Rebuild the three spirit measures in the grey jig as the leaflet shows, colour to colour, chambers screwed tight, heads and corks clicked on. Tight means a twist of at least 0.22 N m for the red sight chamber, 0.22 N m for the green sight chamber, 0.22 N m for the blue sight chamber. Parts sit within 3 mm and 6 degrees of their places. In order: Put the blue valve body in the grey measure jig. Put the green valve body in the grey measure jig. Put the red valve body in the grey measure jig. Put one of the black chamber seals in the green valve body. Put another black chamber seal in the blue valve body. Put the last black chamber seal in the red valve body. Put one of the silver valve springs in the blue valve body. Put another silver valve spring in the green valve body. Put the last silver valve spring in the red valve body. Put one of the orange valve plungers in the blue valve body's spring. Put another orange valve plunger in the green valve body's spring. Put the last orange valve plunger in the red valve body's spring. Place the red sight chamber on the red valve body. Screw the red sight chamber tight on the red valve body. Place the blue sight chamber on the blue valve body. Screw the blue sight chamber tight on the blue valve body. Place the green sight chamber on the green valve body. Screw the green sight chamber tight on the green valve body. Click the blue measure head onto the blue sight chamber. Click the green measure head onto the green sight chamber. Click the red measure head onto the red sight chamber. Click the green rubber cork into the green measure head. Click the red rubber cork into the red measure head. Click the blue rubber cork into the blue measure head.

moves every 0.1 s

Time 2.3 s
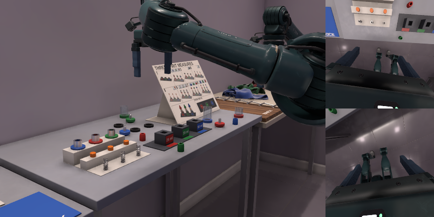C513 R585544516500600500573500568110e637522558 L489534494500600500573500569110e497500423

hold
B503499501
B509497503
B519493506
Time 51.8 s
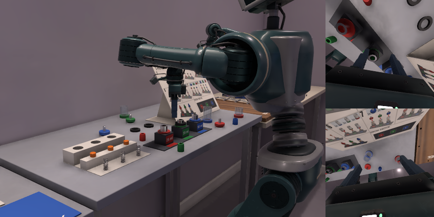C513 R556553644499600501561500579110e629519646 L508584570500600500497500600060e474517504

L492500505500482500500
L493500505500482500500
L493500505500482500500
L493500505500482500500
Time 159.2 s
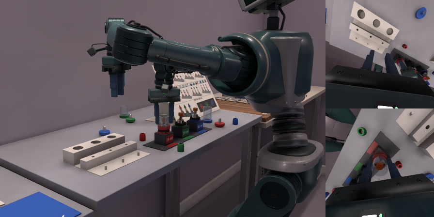C513 R497584544500600501401500483041e546534601 L459554516500600500537500593032e478510445

R499500500500554500514
R499499500500535500510
hold
R500500500
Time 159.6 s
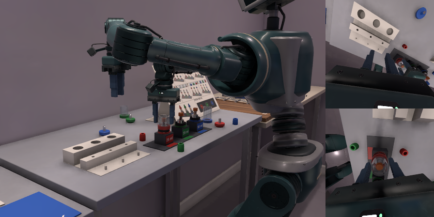C513 R497584544500600501406499534051e546535601 L459554516500600500537500593032e478510445

R500501500500496500500
R500501500500479500500
R500500500500460500500
R500499501500449501500
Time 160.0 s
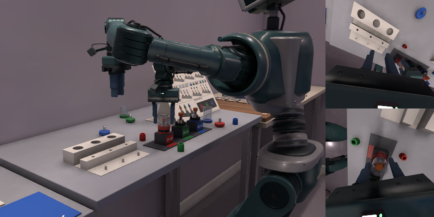C513 R497584544500600501400500505051e546534601 L459554516500600500537500593032e478510445

R500500500500447500500
R501500500500446500500
R500500500500447500500
R500500501500448500500
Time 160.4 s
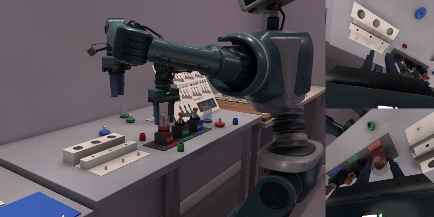C513 R497584545499600501424500435051e546532601 L459554516500600500537500593032e478510445

R500500500500448500500
R500500499500447500500
R500500499500446500500
R500500500500447500500
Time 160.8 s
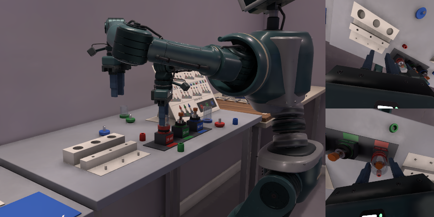C513 R497584544500600501490501401051e545531601 L459554516500600500537500593032e478510445

R500500501500446500500
R500500501500447500500
R500500500500447500500
R500500499499447500500
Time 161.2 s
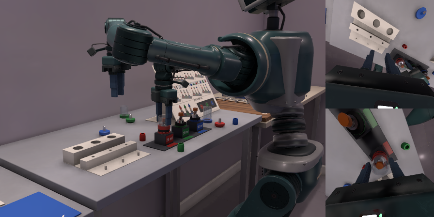C513 R497584545499600501562501421051e545529601 L459554516500600500537500593032e478510445

R500500499499447500500
R500500501500447500500
R500500501500447500500
R500500500500447500500
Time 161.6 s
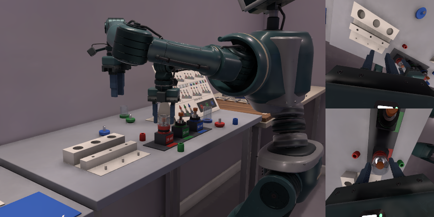C513 R497584545500600501599501485051e545529601 L459554516500600500537500593032e478510445

R500500500500450500500
R500500500500468500500
R500500500500487500500
hold
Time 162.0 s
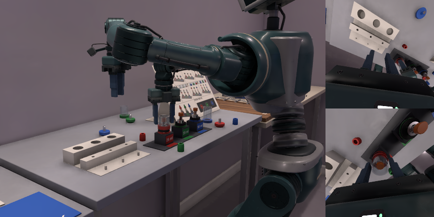C513 R497584545500600501595500533051e545528601 L459554516500600500537500593032e478510445

R500500500500500500460
R500500500500501500460
R500500500500500500460
R500500499500500500490
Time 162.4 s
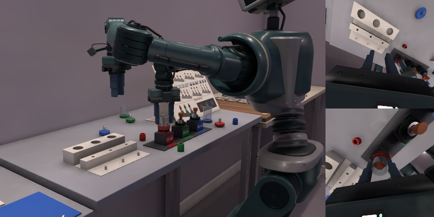C513 R497584545500600501594500533041e545528601 L459554516500600500537500593032e478510445

R500500499500500500490
R500500500500500500490
hold
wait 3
R500500500500520500500
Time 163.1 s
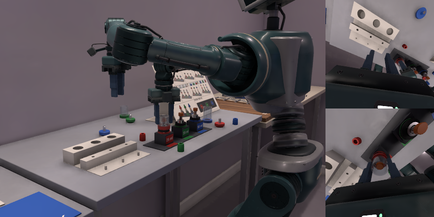C513 R497584545500600501595500531041e545528601 L459554516500600500537500593032e478510445

R499500500500540500500e500506499
R499500500500549500500
R500500499500549501500
R500500499500549501500
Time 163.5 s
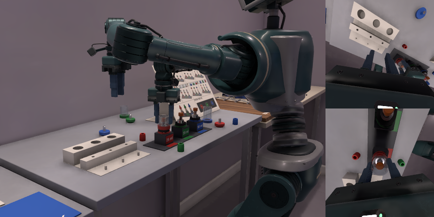C513 R497584545499600501593501463041e545530601 L459554516500600500537500593032e478509445

R500500499500550500500
R499500499499550500500
R500500499500550500500
R500500499500550500500
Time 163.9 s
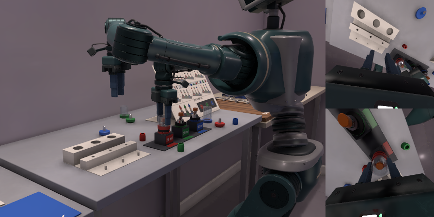C513 R497584545500600501545501411041e545530601 L459554516500600500537500593032e478509445

R500500499500550500500
R500500499499550501500
R499500499499546501500
R499500499499529500500
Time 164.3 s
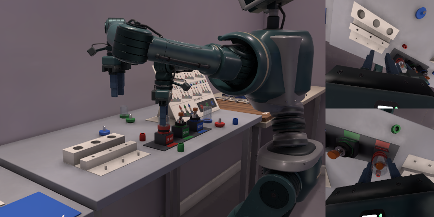C513 R497584545500600501480501402041e546531601 L459554516500600500537500593032e478509445

R499500499499512500500
hold
hold
R499500499500505501500
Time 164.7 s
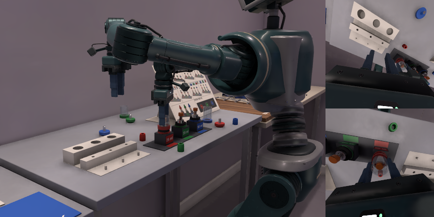C513 R497584545500600501474501403041e546532601 L459554516500600500537500593032e478509445

R499500499500510501500
R500500499499513500500
R500500499499514500500
R499500499499513500500
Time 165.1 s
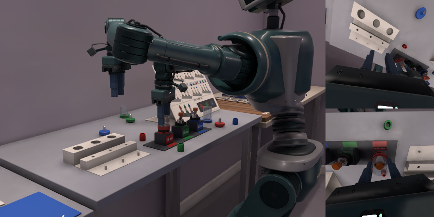C513 R497584545500600501456501410041e546532601 L459554516500600500537500593032e478509445

R499500499500513501500
R499500499500513501500
R499500499499514501500
R499500499499514500500
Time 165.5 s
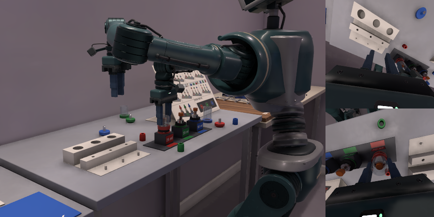C513 R497584545500600501439501420041e546532601 L459554516500600500537500593032e478509445

R499500499499513500500
R499500499499513500500
R499500499499514501500
R499500499499514501500
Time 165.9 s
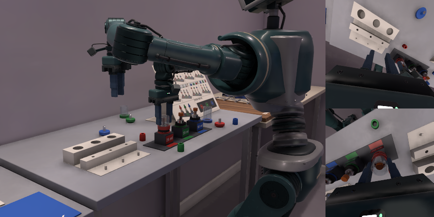C513 R497584545500600501425501434041e546532601 L459554516500600500537500593032e478509445

R499500499500514501500
R499499499500514501500
R499499499499514501500
R499499499499513501500
